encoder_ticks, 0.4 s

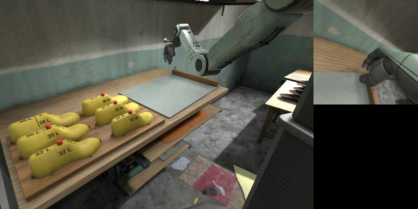R joints 2 44 72 0 -72 -1, 862 -9 140, 12 -1 -99, 99 -2 12, 28, tips 20 32 149, 31 80 150, 8 80 150, -13 49 80. Torso joints 662. Base. Camera -256 448 444, 83 -28 -48, -31 -95 2
2072,2544,2870,2052,1231,2039,28,20,32,149,31,80,150,8,80,150,-13,49,80,662,0,0,2048

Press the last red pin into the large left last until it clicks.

2128,2643,2642,2058,1369,2030,28,19,32,149,31,80,150,9,79,150,-13,49,80,662,0,0,2048
